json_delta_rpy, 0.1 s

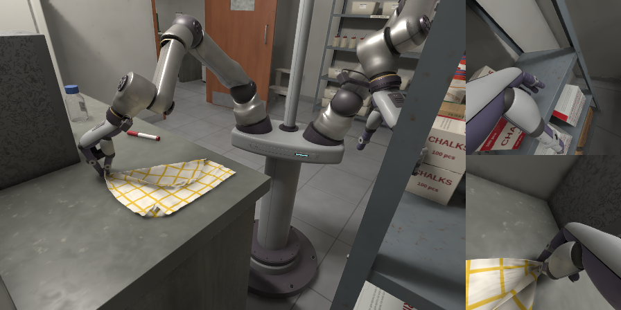R 628 -438 873, 0 0 -100, 47 -88 0, 0, tips 12 45 136, 23 53 137, 5 33 82, -11 28 71. L 500 252 989, 0 0 -100, -85 -52 0, 106, tips 17 12 136, 28 -115 137, 6 -116 138, -18 -116 134. Camera 1105 83 1272, -84 -26 -48, -31 95 3

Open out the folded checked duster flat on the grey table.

{"right": {"position": {"x": 0.2, "y": -1.1, "z": 0.1}, "thumb": {"thumb_x": -2.0, "thumb_y": -16.6, "thumb_z": 9.3}, "index": {"index_x": 1.4, "index_y": 16.9, "index_z": 11.5}, "middle": {"middle_x": 0.0, "middle_y": 0.9, "middle_z": 3.8}, "ring": {"ring_x": 0.0, "ring_y": 0.5, "ring_z": 4.9}}}
